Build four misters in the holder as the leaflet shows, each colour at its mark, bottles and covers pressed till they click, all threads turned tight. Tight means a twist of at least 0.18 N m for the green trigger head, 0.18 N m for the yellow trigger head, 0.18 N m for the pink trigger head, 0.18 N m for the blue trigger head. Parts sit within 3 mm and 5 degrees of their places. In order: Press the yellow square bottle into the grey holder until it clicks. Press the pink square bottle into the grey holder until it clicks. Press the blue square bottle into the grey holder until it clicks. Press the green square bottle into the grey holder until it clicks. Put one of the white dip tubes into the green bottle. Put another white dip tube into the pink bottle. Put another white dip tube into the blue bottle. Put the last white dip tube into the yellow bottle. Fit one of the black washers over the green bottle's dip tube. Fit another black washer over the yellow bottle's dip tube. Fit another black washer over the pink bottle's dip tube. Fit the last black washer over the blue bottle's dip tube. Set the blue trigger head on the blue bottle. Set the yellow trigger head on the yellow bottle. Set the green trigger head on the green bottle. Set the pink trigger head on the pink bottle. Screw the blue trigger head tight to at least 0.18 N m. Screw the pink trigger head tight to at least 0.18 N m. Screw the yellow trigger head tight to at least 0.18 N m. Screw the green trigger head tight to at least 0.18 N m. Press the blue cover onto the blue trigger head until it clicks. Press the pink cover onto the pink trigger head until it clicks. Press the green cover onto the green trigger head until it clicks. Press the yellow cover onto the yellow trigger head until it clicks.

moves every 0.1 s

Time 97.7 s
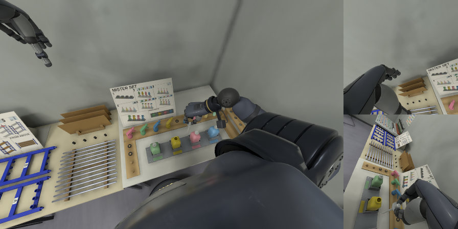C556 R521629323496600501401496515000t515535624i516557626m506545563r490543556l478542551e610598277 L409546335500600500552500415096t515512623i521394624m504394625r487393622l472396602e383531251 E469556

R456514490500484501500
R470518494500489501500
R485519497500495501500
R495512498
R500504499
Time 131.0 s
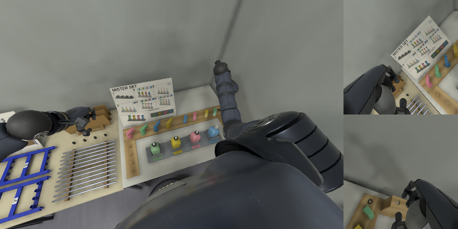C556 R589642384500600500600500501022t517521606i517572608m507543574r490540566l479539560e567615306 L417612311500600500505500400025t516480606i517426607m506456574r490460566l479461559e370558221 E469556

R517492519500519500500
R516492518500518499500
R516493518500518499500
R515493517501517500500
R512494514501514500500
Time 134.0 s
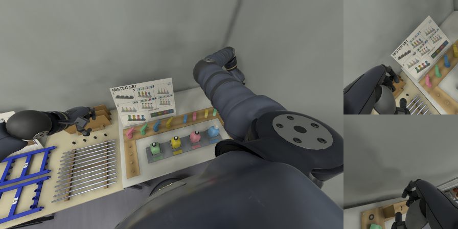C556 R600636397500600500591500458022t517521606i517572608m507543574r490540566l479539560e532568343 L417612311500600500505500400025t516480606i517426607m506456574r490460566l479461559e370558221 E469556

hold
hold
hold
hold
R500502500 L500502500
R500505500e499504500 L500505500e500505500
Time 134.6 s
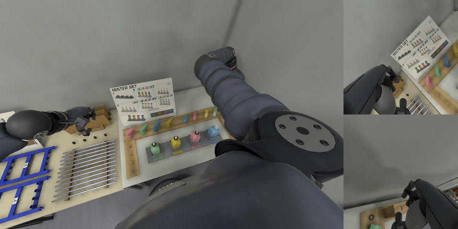C556 R600637397500600500591500458022t517521606i517572608m507543574r490540566l479539560e533565343 L417612311500600500505500400025t516480606i517426607m506456574r490460566l479461559e370558221 E469556

R500510499e499509500 L500510499e500510500
R500515500e499514500 L500515500e500515499
R500519500e500519500 L500519500e500519500
R500523500e500523500 L500523500e500523500
R500526500e500525499 L500526500e500525500
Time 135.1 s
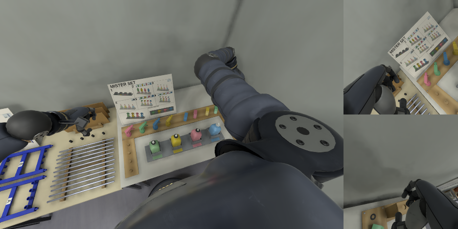C556 R600637397500600500591500458022t517521606i517572608m507543574r490540566l479539560e533565343 L417612310500600500505500400025t516480606i517426607m506456574r490460566l479461559e369557221 E469556

R500528500e501527499 L500529500e501526500
R500525500e500525499 L500525500e500524500
R500523500e500523500 L500522500e500523500
R500522500e499522500 L500521500e500523500
R500522500e499522500 L500522499e500523500
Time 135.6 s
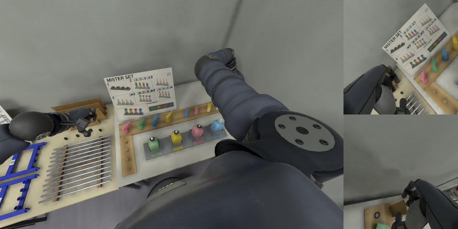C556 R600638397500600500591500458022t517521606i517572608m507543574r490540566l479539560e533566343 L417613310500600500505500400025t516480606i517426607m506456574r490460566l479461559e370558221 E469556

R500521500e499521500 L500522500e500522500
R500523500e500523500 L500524500e500523500
R500524499e500523500 L500523500e500523500
R500523499e499523500 L500522500e500523500
R500521500e499522500 L500521500e500522500
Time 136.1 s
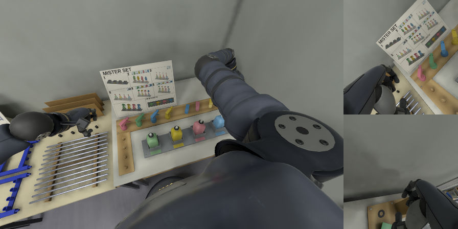C556 R600638397500600500591500458022t517521606i517572608m507543574r490540566l479539560e533566343 L417614310500600500505500400025t516480606i517426607m506456574r490460566l479461559e370558221 E469556

R500521500e500522500 L500521500e500522500
R500522500e500522500 L500522500e500522500
R500522500e500522500 L500523500e500522500
R500522500e500522500 L500522500e500522500
R500521500e500522500 L500521500e500522500
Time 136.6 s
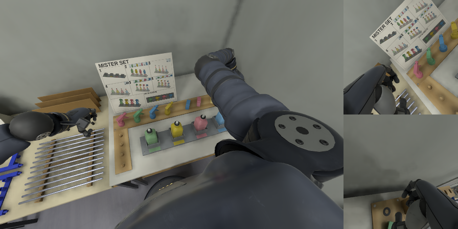C556 R600638397500600500591500458022t517521606i517572608m507543574r490540566l479539560e533566343 L417614311500600500505500400025t516480606i517426607m506456574r490460566l479461559e370558221 E469556

R500521500e499521500 L500521499e500522500
R500521500e499521500 L500521499e500522500
R500519500e498520500 L500519500e500521500
R500515500e498517500 L500515500e500518500
R500510500e498512500 L500511500e500512500
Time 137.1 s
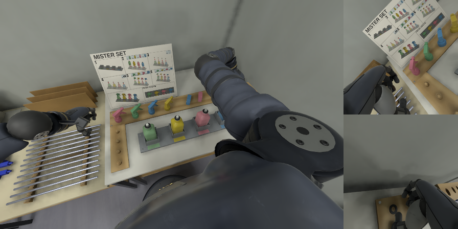C556 R600637397500600500591500458022t517521606i517572608m507543574r490540566l479539560e533565343 L417612311500600500505500400025t516480606i517426607m506456574r490460566l479461559e369558221 E469556

R500505499 L500506499e500506500
hold
hold
R500501500
hold
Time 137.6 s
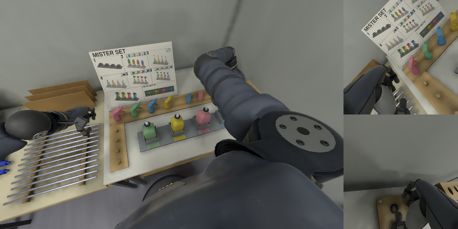C556 R600636397500600500591500458022t517521606i517572608m507543574r490540566l479539560e532565343 L417612310500600500505500400025t516480606i517426607m506456574r490460566l479461559e369557221 E469556

hold
R500509500
R500518499500499500500
R500522499
R499519499
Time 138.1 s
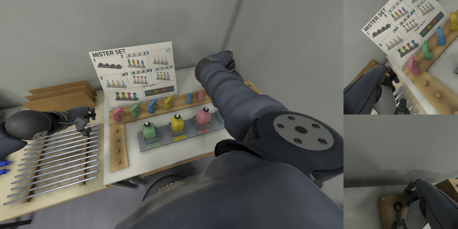C556 R600642397500600500591500459022t517521606i517572608m507543574r490540566l479539560e534569343 L417612310500600500505500400025t516480606i517426607m506456574r490460566l479461559e369557221 E469556

R499511499
L500500500
hold
Ri499501500
Rt501504500i500497501
Rt501505500i500496501
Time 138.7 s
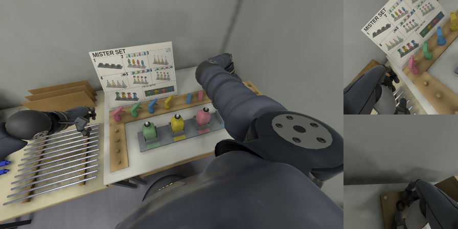C556 R600644397501600500591499459020t517523606i517571607m507543574r490540566l479539560e535570342 L417612311500600500505500400025t516480606i517426607m506456574r490460566l479461559e370557221 E469556

hold
Rt500503500i500496500
R499502501i500496500
Ri500496501
Rt500502501i500496501
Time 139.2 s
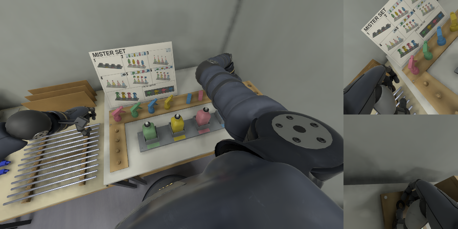C556 R600644397500600500591500459013t517527606i518565607m507543574r490540566l479539560e535570342 L417612311500600500505500400025t516480606i517426607m506456574r490460566l479461559e370557221 E469556

Rt501503501i501496501
R500502500t501504500i501496500
Rt500502500i500500501
Rt500502499i500498499r500500499l500500499
Rt500504498i500495498m500500497r500500497l500500497
Rl501500497
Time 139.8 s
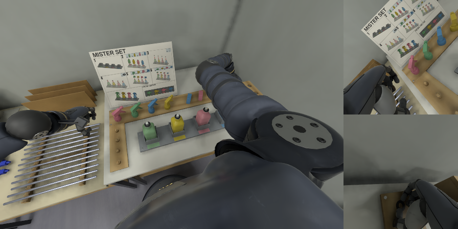C556 R600644397500600500591500459010t517529607i518564608m507543573r490540565l479539558e535570342 L417612311500600500505500400025t516480606i517426607m506456574r490460566l479461559e370557221 E469556

Ri501495498m500500497r500500497
Rm500500497r500500497l501501498
hold
Rm500500497r500500497l500500498
Rm500500497l500500498
R500500500m500500497r499500497l500500498e501498500 L501497500e500497500
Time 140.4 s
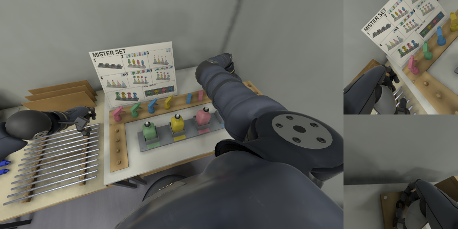C556 R600644397500600500591500459010t517529607i518564608m507544566r491540559l479540554e535570342 L417612311500600500505500400025t516480606i517426607m506456574r490460566l479461559e370558221 E469556

R500495500e501493500 L501493500e500493500
R500489500m500500497r500501498l500501498e501488500 L500488500e500488500
R500483499e500483500 L500483500e500483500
R500478499e499479500 L500479500e500479500
R500474500m500502499r499501499l500501499e498477500 L500475500e500477500
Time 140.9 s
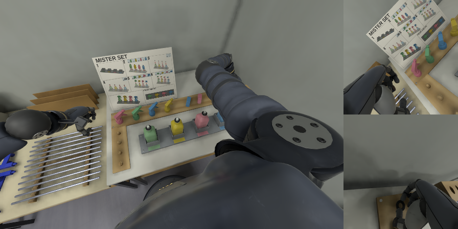C556 R600644397500600500591500459010t517529607i518564608m507544563r490541557l479541552e535571342 L417611311500600500505500400025t516480606i517426607m506456574r490460566l479461559e369559221 E469556

R500474500e498477500 L500474500e500477500
R500476500e499477500 L500476500e500478500
R500478500r500502499e500478500 L500478500e500479500
R500479500e500479500 L500479500e500479500
R500481500e500480500 L500481500e500480500
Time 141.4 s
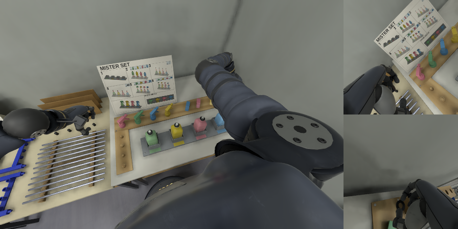C556 R600643397500600500591500459011t517529607i518564608m507545563r490543556l478542551e534571342 L417610311500600500505500400025t516480606i517426607m506456574r490460566l479461559e369558221 E469556

R500482500e500482500 L500482500e500481500
R500482500e500482500 L500482500e500482500
R500482499e500482500 L500481499e500482499
R500481499e500481500 L500482499e500481499
R500480500e500480500 L500480500e500480500
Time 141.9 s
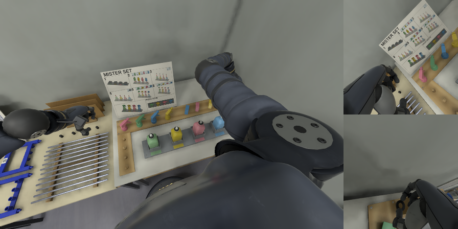C556 R600643396500600500591500459011t517529607i518564608m507545563r490543556l478542551e534571342 L417610310500600500505500400025t516480606i517426607m506456574r490460566l479461559e369558221 E469556

R500481500e500481500 L500480500e500481500
R500482500e501482500 L500481500e500482500
R500481500e500481500 L500481500e500481500
R500481500e500481500 L500482500e500481500
R500481500e500481500 L500482500e500481500
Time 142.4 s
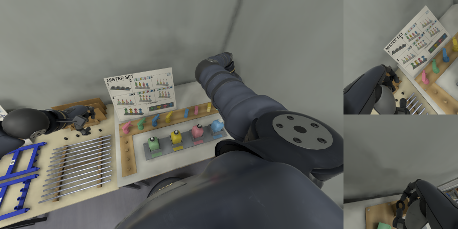C556 R600643397500600500591500459011t517529607i518564608m507545563r490543556l478542551e534571342 L417610310500600500505500400025t516480606i517426607m506456574r490460566l479461559e369558221 E469556

R500481500e500482500 L500482500e500482500
R500482500e500482500 L500482500e500482500
R500483499e500482500 L500482500e500482500
R500481500e500481500 L500481500e500481500
R500481500e500482500 L500482499e500482500
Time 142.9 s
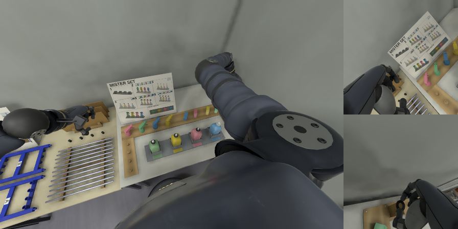C556 R600643397500600500591500459011t517529607i518564608m507545563r490543556l478542551e534570342 L417610311500600500505500400025t516480606i517426607m506456574r490460566l479461559e369558221 E469556

R500483500e501483500 L500484499e500483500
R500488499e503485499 L500487500e500484500
R500493499e503490499 L500492500e499489501
hold
hold
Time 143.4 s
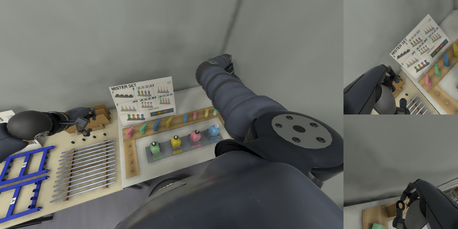C556 R600646396500600500591500459011t517529607i518564608m507545563r490543556l478542551e535571342 L417612310500600500505500400025t516480606i517426607m506456574r490460566l479461559e369558221 E469556

hold
R500498501
hold
hold
Re499511497
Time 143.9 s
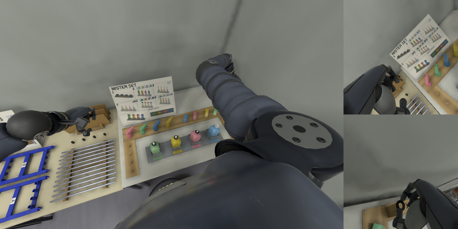C556 R600645397500600500591500459011t517529607i518564608m507545563r490543556l478542551e535571342 L417612310500600500505500400025t516480606i517426607m506456574r490460566l479461559e369558221 E469556

Re499520493
Re500522492
Re502520492
Re504520492
Re507520492
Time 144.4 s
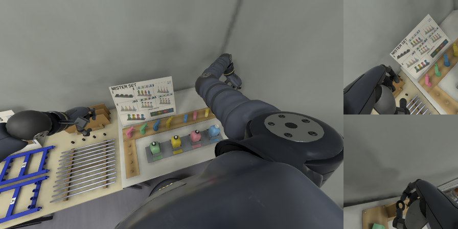C556 R600645397500600500591500459011t517529607i518564608m507545563r490543556l478542551e536582338 L417612310500600500505500400025t516480606i517426607m506456574r490460566l479461559e369558221 E469556

Re509519492
Re510518492
Re512517491
Re515516491
Re516514492
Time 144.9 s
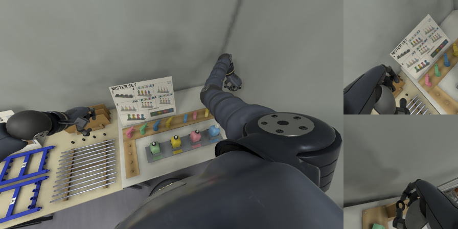C556 R600645397501600500591499459011t517529607i518564608m507545563r490543556l478542551e542591333 L417612310500600500505500400025t516480606i517426607m506456574r490460566l479461559e370558221 E469556

Re517513492
Re519511492
Re520509493
Re517507494
hold
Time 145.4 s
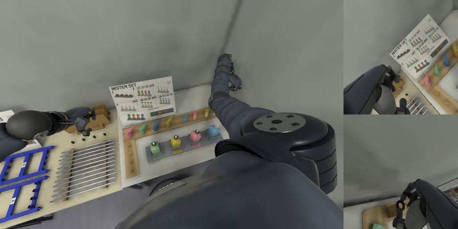C556 R600645396501600500591499459011t517529607i518564608m507545563r490543556l478542551e551597330 L417612310500600500505500400025t516480606i517426607m506456574r490460566l479461559e369558221 E469556

hold
hold
hold
R498501496500496500500
R496502492501492500500
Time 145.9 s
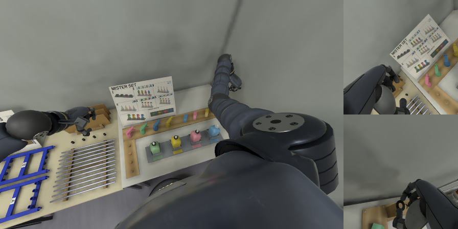C556 R599645395500600500593500463011t517529607i518564608m507545563r490543556l478542551e551598328 L417612310500600500505500400025t516480606i517426607m506456574r490460566l479461559e369558221 E469556

R494504486501488500500
R492504482500484500500
R491505481500482500500
R491505481501482500500
R491505481501482500500
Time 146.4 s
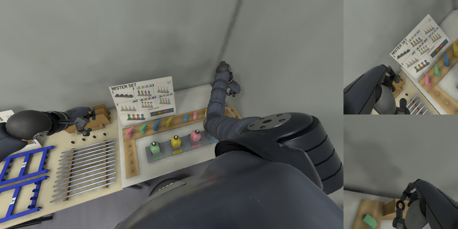C556 R595648386500600502600500493011t517529607i518564608m507545563r490543556l478542551e547614313 L417612310500600500505500400025t516480606i517426607m506456574r490460566l479461559e370558221 E469556

R491505481500482500500e501522465
R491505481500482500500
R491505480500482500500
R491505480501482500500e511516464
R492505481501482500500e521513462
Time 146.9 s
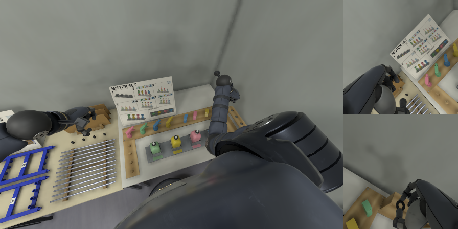C556 R590650376500600502596500527011t517529607i518564608m507545563r490543556l478542551e549625294 L417612310500600500505500400025t516480606i517426607m506456574r490460566l479461559e370558221 E469556

R492505481500481500500e525510463
R491505481500481501500e527507463
R491505481501482501500e529504463
R491505481501482501500e529500464
R491505481500482501500e524498466
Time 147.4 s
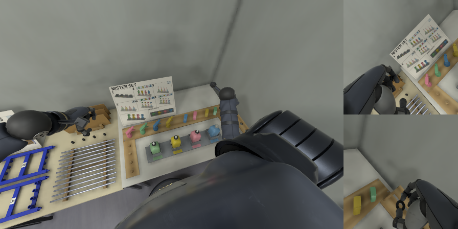C556 R584653365498600503581500559011t517529607i518564608m507545563r490543556l478542551e564628273 L417612310500600500505500400025t516480606i517426607m506456574r490460566l479461559e369558221 E469556

R491505481500482501500e519497468
R491505481500482501500e522495468
R491505481501481501500e523493468
R491505481501481501500e519492469
R491505481500482501500e517490471
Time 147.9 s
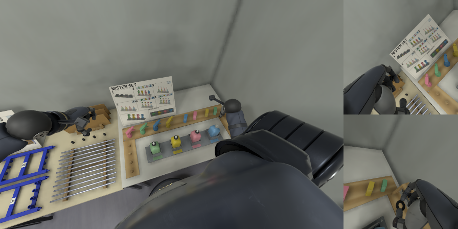C556 R579656355497600502556500583011t517529607i518564608m507545563r490543556l478542551e575625256 L417612310500600500505500400025t516480606i517426607m506456574r490460566l479461559e369558221 E469556

R491505481500482501500
R492505481500482501500
R492505481500482501500
R491505482501482501500
R491506482501482500500
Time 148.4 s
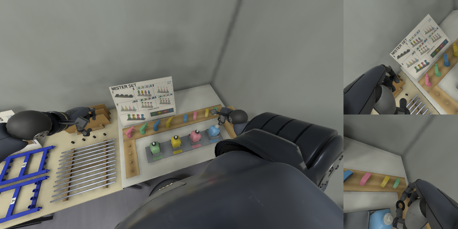C556 R574659345495600501525500597011t517529607i518564608m507545563r490543556l478542551e585617242 L417612310500600500505500400025t516480606i517426607m506456574r490460566l479461559e369558221 E469556

R492507483500483500500
R494510487500487501500
R496511491500492501500
R498507496t499503498
R500502499500499500500
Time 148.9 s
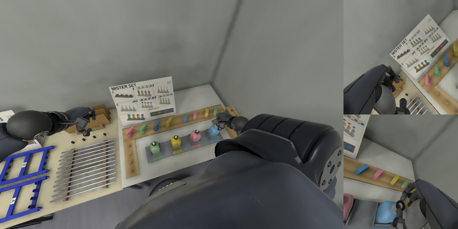C556 R572663340495600501508500600011t517529607i518564608m507545563r490543556l478542551e591612237 L417612310500600500505500400025t516480606i517426607m506456574r490460566l479461559e369558221 E469556

hold
hold
R500504500
R500507500
R500509500
